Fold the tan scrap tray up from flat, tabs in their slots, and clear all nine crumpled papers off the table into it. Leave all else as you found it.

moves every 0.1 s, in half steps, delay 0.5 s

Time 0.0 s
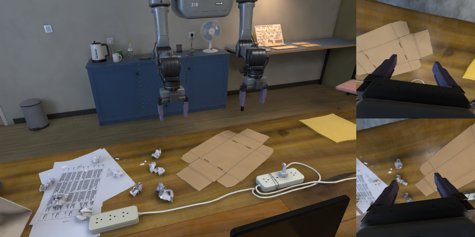C527 R492606464500600500597500523094e480559554 L584608495500600500597500523094e595560585

hold
B502498494
B505491480
B509483462
B513477448
B515474441
B514475442
B512479452
B508486468
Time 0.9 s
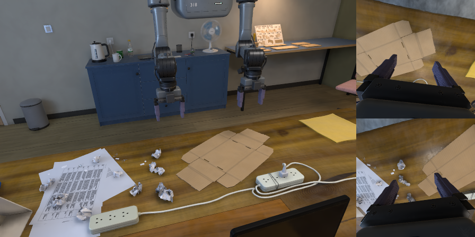C527 R485607465500600500598500519094e477559554 L578608492500600500598500520094e593560582

B503494486
hold
hold
hold
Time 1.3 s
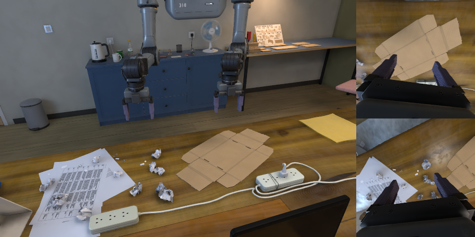C527 R452606467500600500600500502094e461559557 L548607477500600500600500502094e580560565

hold
hold
hold
hold
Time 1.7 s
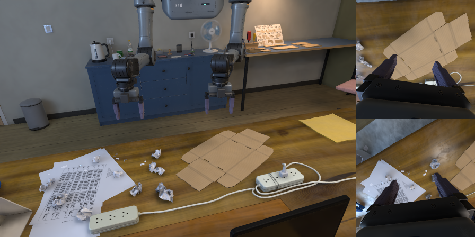C527 R445606469500600500600500498094e456559558 L542608475500600500600500498094e575560559

L497498494497500500500
L490496482493504498500
L481492464486506499500
L470488446477510499500
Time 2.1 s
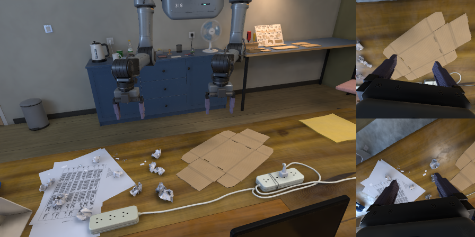C527 R445606468500600500600500498094e456559558 L542608475500600500600500498094e575560560

L457484434472514499500
L445478423467518500500
L432474416463522504500e516480443
L424472415460526506500e522474435
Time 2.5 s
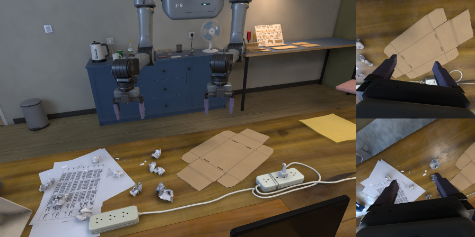C527 R445606468500600500600500498094e456559558 L540607473501600496600499496094e575559558

L419470419461530508500e522470432
L416474428464532511500e522464429
L420482441468536512500e526456428
L430492455478540512500e528448426
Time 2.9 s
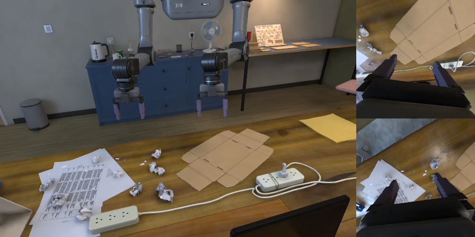C527 R445606468500600500600500498094e456559558 L530603457499597474599497485094e577557550

L445500472487542509500e524442425
L463504482497540505500e521434427
L489510491506536500500e518428430
L517514495513534496500e516424434
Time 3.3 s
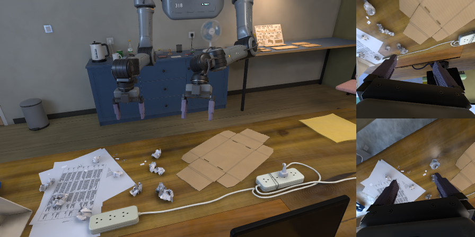C527 R445606468500600500600500498094e456559558 L512597440486585450593495465094e582550535

L544520507519534488500e513420440
L569520514522532480500e510418445
L591514512527526476500e505420452
L610502509528516475500e505422458
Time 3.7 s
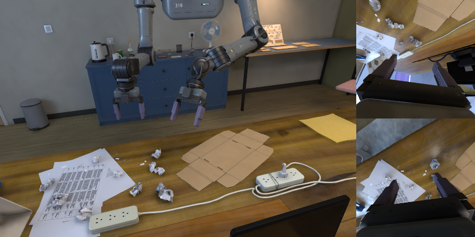C527 R445606468500600500600500498094e456559558 L502598435467580451579496439094e586538519

L623488502527508473500e507424466
L629476500527500473500e501432472
L622468498525494474500e498438480
L608462497521490478500e500442482
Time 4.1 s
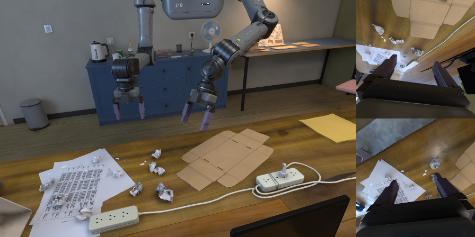C527 R445606468500600500600500498094e456559558 L513602436466589471562498422094e590521506

L594460496517490482500e502450487
L577462498514490485500e500462492
L554470500510490491500e499470493
L534482502507494493500
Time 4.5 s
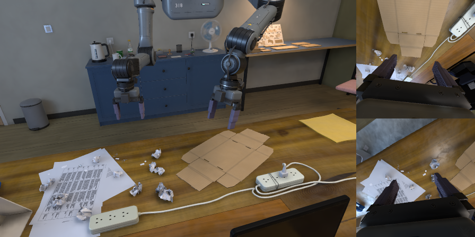C527 R445606468500600500600500498094e456559558 L539599436483598491559502419094e592505498

L517492501
hold
L500500500
hold
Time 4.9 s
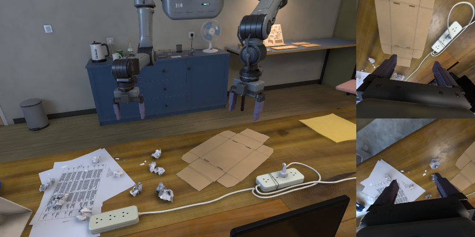C527 R445606468500600500600500498094e456559558 L558590436495600501565504425094e593494496

hold
R501498499
R506494492499498501500
R515488478494496503500
R526480466490492504500
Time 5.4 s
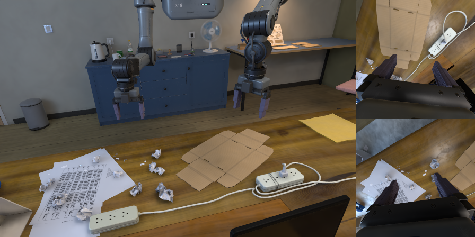C527 R445606468500600500600500498094e456559558 L561589436497600503567504426094e593492495

R536470454487488506500
R548462443484486506500
R562452434480484507500
R576444429475480509500
R587436427473476508500
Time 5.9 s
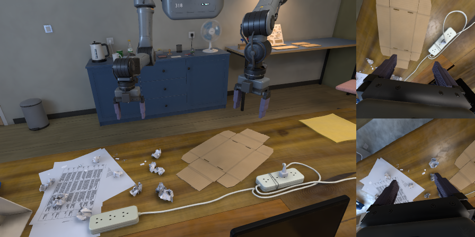C527 R446606467499600499600501499094e456559557 L561589436497600503567504426094e592492495

R602428427473474508500
R617422433470472508500
R629420440467468508500e501476453
R640420455466464507500e498472450
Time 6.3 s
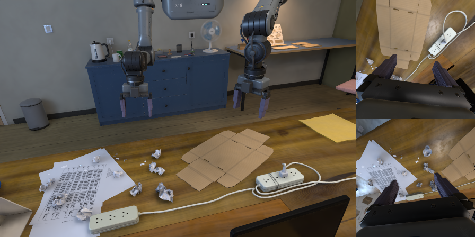C527 R457597454495599486599507510094e455557552 L561589436497600503567504426094e592492495

R646424471467462505500e498468450
R649434487470460505500e500466452
R651446507473458506500e500464452
R644462526477454507500e497464452
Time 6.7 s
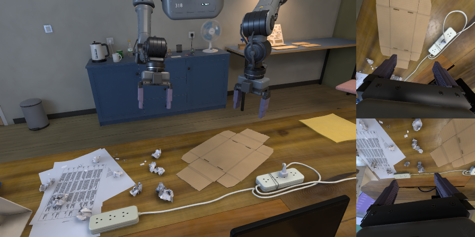C527 R479581439493593464595518526094e456553542 L561589436497600503567504426094e592492495

R634482541481454509500e497460452
R616504554485456511500e495458456
R594524566491456514500e494456457
R568544573495458518500e492454459
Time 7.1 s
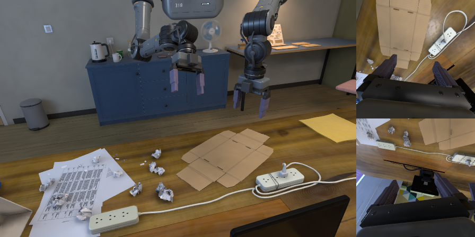C527 R511565432501581441583532545094e455546531 L561589436497600503567504426094e592492495

R539560573500462521500e492452461
R512576570506462524500e489450464
R481590563512460532500e489446464
R457592554516458539500e495442464
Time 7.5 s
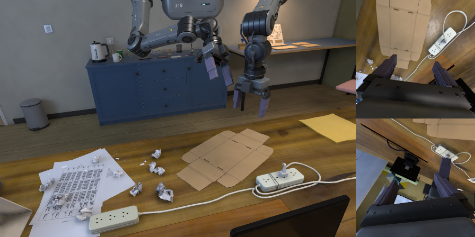C527 R540560440517572432562546564094e455536520 L561589436497600503567504426094e592492495

R467566544519450536500e505442466
R484538536522444531500e513444470
R486524532524444530500e520448474
R476516530524450527500e518450478
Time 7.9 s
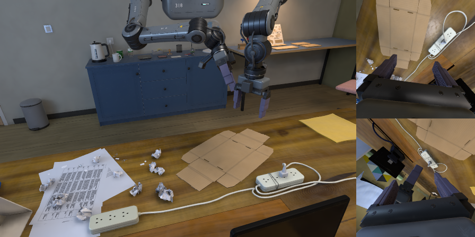C527 R549573456525574437533554577094e453526511 L561589436497600503567504426094e592492495

R467512527523458525500e515452481
R463506522521464524500e517452482
R464500519522470521500e515458487
R462496515519476518500e512464489
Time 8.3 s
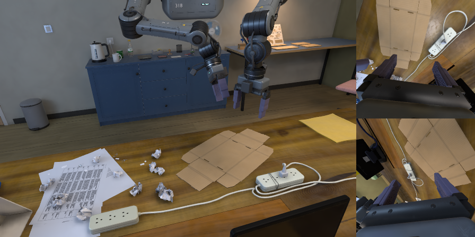C527 R543588466523587456488547587094e453513504 L561589436497600503567504426094e592492495

R464496514516480515500e509470492
R468494510514484512500e507474493
R476492506511488509500e510476493
R481496506510492508500
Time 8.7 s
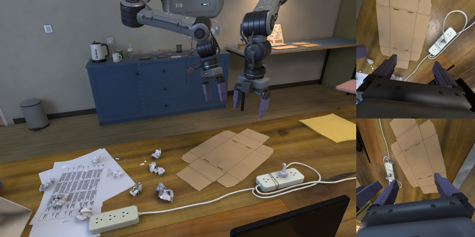C527 R537591471517596476455529584094e456503499 L561589436497600503567504426094e592492495

R490496504505496506500
R496498501503498503500
hold
hold
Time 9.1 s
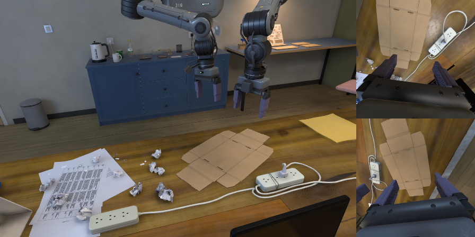C527 R529590474507599492437510577094e458496497 L561589436497600503567504426094e592492495

hold
R500502500
R500506500 L500506500
R500514500e497514500 L500516500e503516500
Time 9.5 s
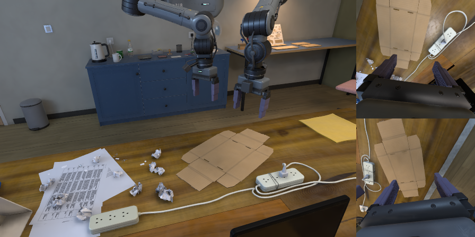C527 R526589475503600497433504574094e459493497 L561589436497600503567504426094e592492495

R499524501e497526500 L499526501e503528500
R499534501e497534500 L500532503e503536500
R501540499e500540500 L500540500e500540500
R500550500e500548500 L501550499e497546500
R499556501e501552501 L500556500e496552501
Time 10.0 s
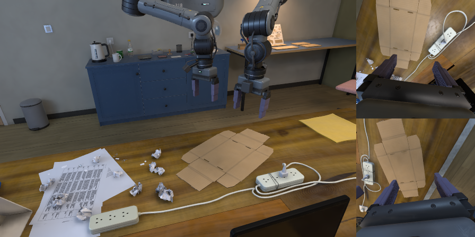C527 R526589475503600497433504574094e459494497 L561589436497600503567504426094e592492495

R500554500e501550501 L500552500e497550500
R500546500e500544500 L500544500e500544500
R500540500e497542500 L500540500e503542500
R500540500e497542500 L500542500e501542501
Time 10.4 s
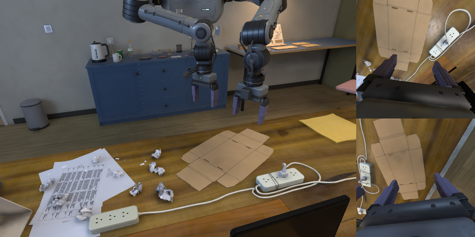C527 R526597475503600497433504574094e459501497 L561597436497600503567504426094e592500495

R500544500e500542500 L500544500e499542501
R500542500e500540500 L500540500e500540500
R500540500e500542500 L500540500e500542500
R501538499e500540500 L500538500e500540500
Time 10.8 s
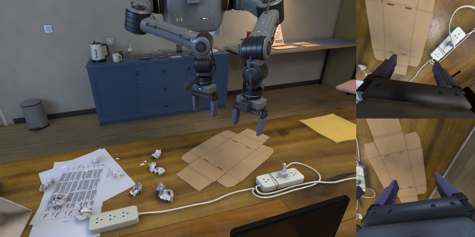C527 R526608475503600497433504574094e459512497 L561608436497600503567504426094e592511495

R500538500e500538500 L500538500e500538500
R501540501e500538500 L499540499e500538500
R500542500e499542499 L500542500e500542500
R500540500e497542500 L500542500e503542500
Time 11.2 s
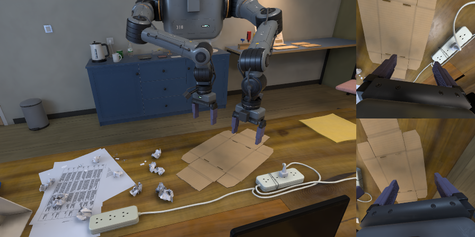C527 R526617475503600497433504574094e459521497 L561617436497600503567504426094e592520495

R500542500e497544500 L500542500e503544500
R500546500e500546500 L500546500e500546500
R500548500e500546500 L500548500e500546500
R500546500e500544500 L500546500e500546500
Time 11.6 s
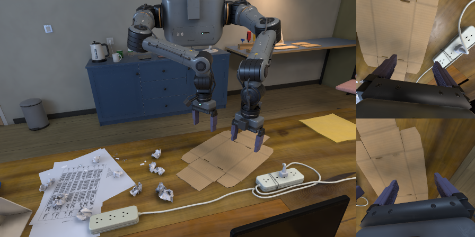C527 R526626475503600497433504574094e459530497 L561626436497600503567504426094e592529495

R500544500e499544501 L500542500e500544500
R500538500e497540500 L500538500e503540500
R500530500e496536498 L500532500e504534499
R500522500e497526500 L500522500e504526499
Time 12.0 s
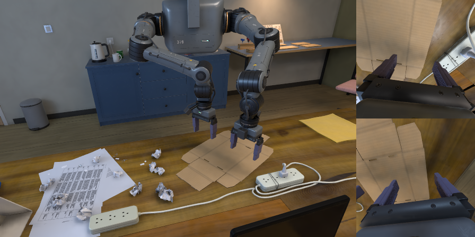C527 R526636475503600497433504574094e459540497 L561636436497600503567504426094e592539495

R500512500e499514499 L500510500e501514501
hold
hold
hold
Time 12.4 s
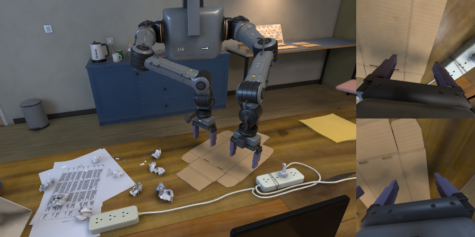C527 R526645475503600497433504574094e459549497 L561645436497600503567504426094e592548495

L500502500
hold
R501510499 L501510499
R501526499 L503528500500498500500
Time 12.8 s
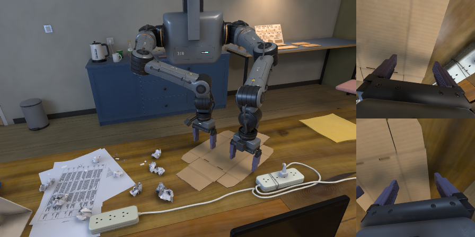C527 R526648475503600497433504574094e459553497 L561648436497600503567504426094e593552495

R500536500499498499500 L503538500
R501534501 L501534501
R500522500 L500522500
L500514500499500501500
L499512501
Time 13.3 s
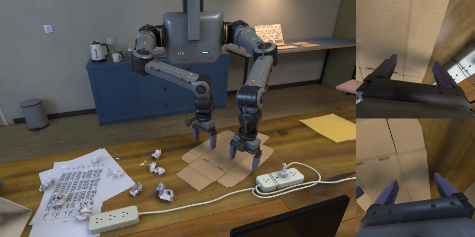C527 R526649475503600497433504574094e459553497 L561649436497600503567504426094e592552495

hold
hold
R506506495 L495508507
R512504489 L491502511
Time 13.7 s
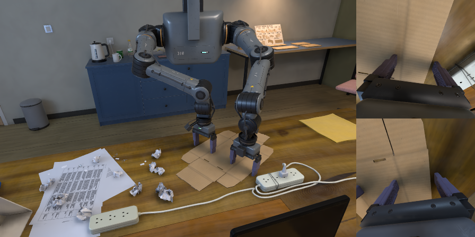C527 R526654475502600497432504574094e461556498 L562654436498600503568503426092e590555496

R516508485499500499500 L486502515
R516512485501500501500 L486502515499500499500
R510514491 L491498514492500491500
R509516492 L491494514484502485500
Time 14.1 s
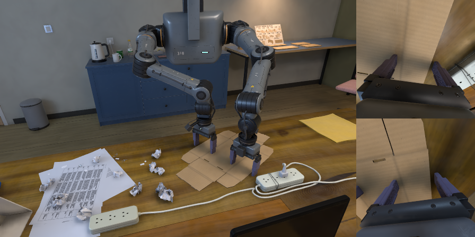C527 R526654475502600498432503574094e461556498 L562654436498600502568503427092e591555496

L489492515480502481500
L488488516482502483500
R509516495 L483478520500502500500
L480466523519502518500
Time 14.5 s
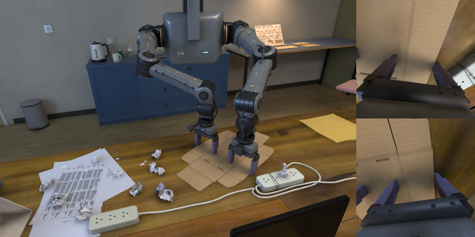C527 R528654473501600499432501574093e465556498 L561654437500600500568500427094e593555496

L479462524527502524500
L482468522527500524500e496478496
R506516497 L501490501520500517500e482482495
R501516501 L519516480511502509500e468502494
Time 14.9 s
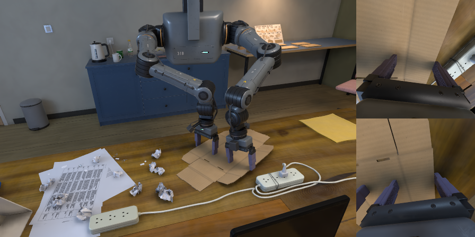C527 R528654473502600498432502574093e464556498 L560651438513598486567481428094e597553496

R498516507 L527540473503500503500
R497516508 L518554484499500499500
L501546504497500497500
R497514508 L489524515497500497500
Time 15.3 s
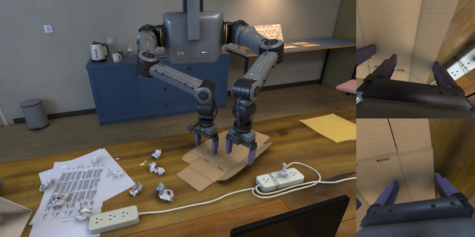C527 R528654472502600498432503574094e464556498 L558643440498600502568503427094e598548496

R500508503500500500500 L488516516495500497500
R503502500 L486518515
R504498499507500507500 L486516515500500500500
R506494497516500515500e573482504 L488518516
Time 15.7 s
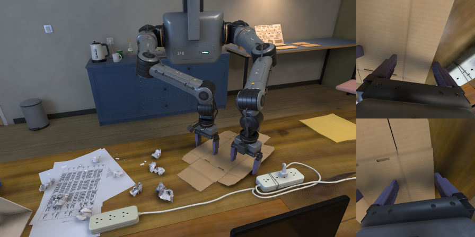C527 R528654472502600498432503574094e464556498 L562652436497600504567505426094e591552495

R506490497523500520500e601474511
R507486493520500519500e605478521
R510476491501500504500e532470503
R512464489482500486500e444460483
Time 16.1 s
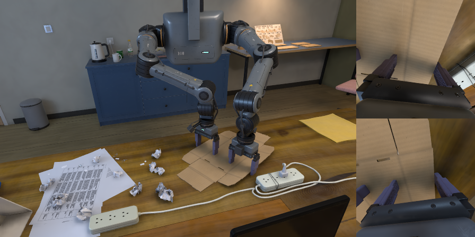C527 R528654472501600499432501574094e464556498 L561654437499600500567501426094e593554496

R502460493476500479500
R503466497477500478500
R489488518487500485500 L497516508
R470514535493500493500 L500516503
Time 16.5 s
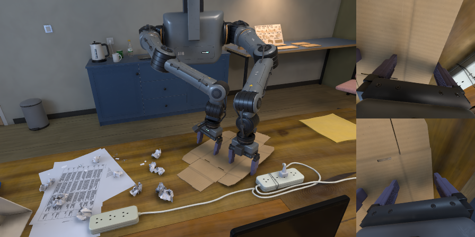C527 R530651471489599512433483573094e482552500 L561654437498600501567502426094e593554496

R471542534499500499500e463534504 L501516501
R483558520503500503500 L503516500
R504546499505500503500 L500508503
R517520482501500501500 L498498504501500501500
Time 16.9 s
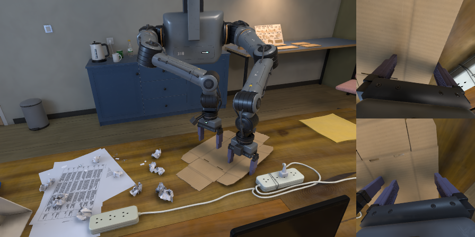C527 R531643469503600496432505574094e468545496 L560654438498600502567503426094e593554496

R514494482492500494500 L495484507510500508500
R508476490484500485500 L494472508514500512500
R503464492477500480500 L491464508516500515500
R506456492474500477500 L490460509516500515500
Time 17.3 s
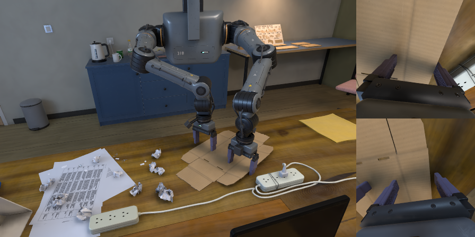C527 R527652475503600496432505573094e460551497 L560654438498600502567503426094e592554496

R510456491476500476500 L490460509515500514500e488478495
R512462489477500478500 L491466511515500514500e489474497
R512472489480500481500 L491472511514500512500
R511480488482500483500 L491478511511500509500
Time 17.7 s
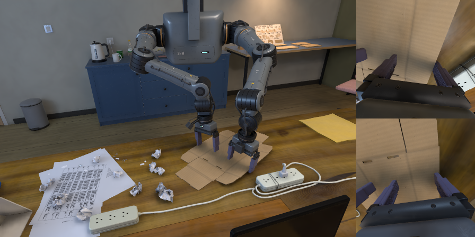C527 R529650471510599488433515573094e459551497 L559650439492599509567513427094e592553495

R512492486489500491500 L491484511508500506500
R512500486 L492490510e506488500
R510500491 L495496507501500501500
R504500496
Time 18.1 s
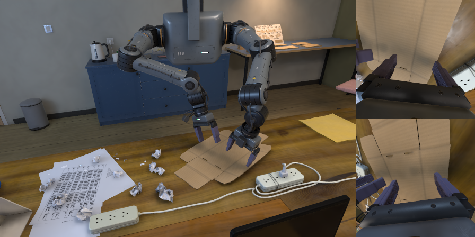C527 R532641469526592471438539568094e446549497 L557642441481596520565528429094e589548494

hold
hold
R489512512510500508500 L513512488492500491500
R480524523520500517500 L525526474482500483500
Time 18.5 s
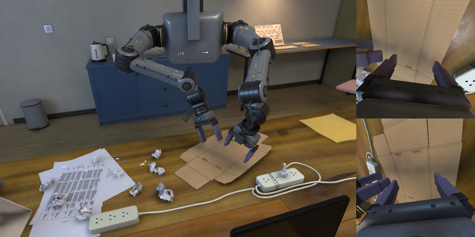C527 R534639467531588465440547565094e442550498 L555639443477594525563534430094e588546494

R477526529524500521500 L527532473477500480500
R477526529524500521500 L524534476477500480500
R477526529523500522500 L514542485481500482500
R476526527523502522500e547498495 L503550495485500486500
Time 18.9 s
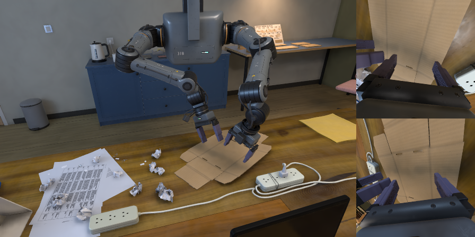C527 R534639467531589466440546565094e443550498 L555639443478594524563533430094e589546494

R481532520520502519500 L500542500490500492500
R489538512516500515500 L501530501495500497500
R497536505511500509500
R500528500 L500504500
